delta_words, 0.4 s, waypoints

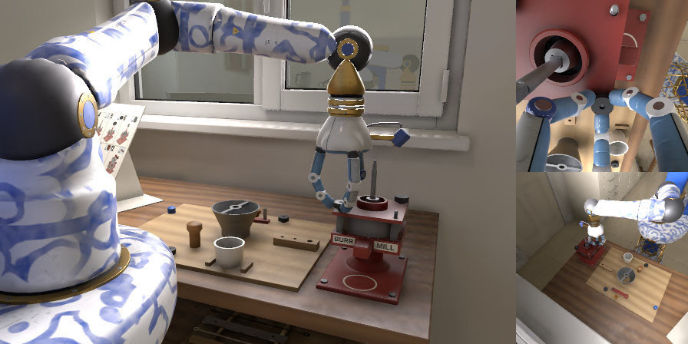R 145 217 705, 0 100 0, -74 0 -68, 19, tips 0 -17 146, 15 9 146, -15 9 146. Camera 352, 0 23 97, 100 0 0

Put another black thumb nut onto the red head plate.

R left 1 up 1 tipaway 1 cw 6 tipright 3 open 6t500497499i503501499m497502499
